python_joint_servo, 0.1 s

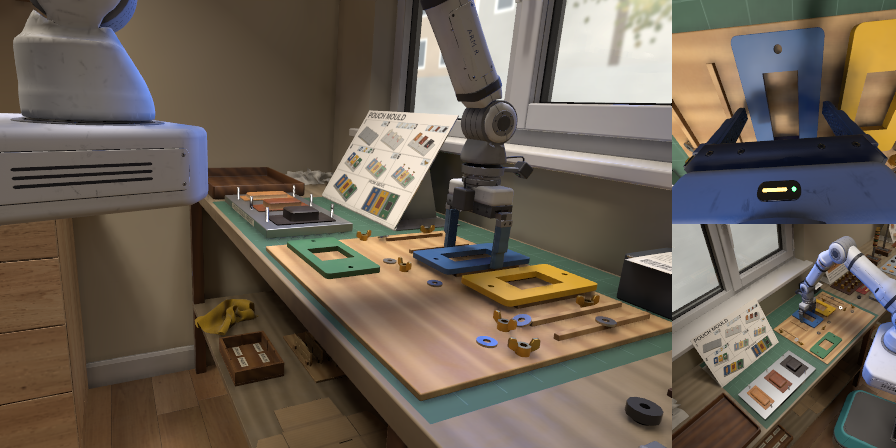R joints 21 61 89 1 30 -6, 609 -206 35, 0 1 -100, -26 -96 -1, 110. Torso joints 610. Base. Camera -95 -633 270, 64 73 -24, 76 -65 5
arm.servo_j([0.362, 1.069, 1.548, 0.013, 0.527, -0.106])
arm.gripper.move(0.110)
torso.move(0.610)
base.move(0.000, 0.000, 0.000)

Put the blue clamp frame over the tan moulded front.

arm.servo_j([0.362, 1.078, 1.547, 0.013, 0.518, -0.106])
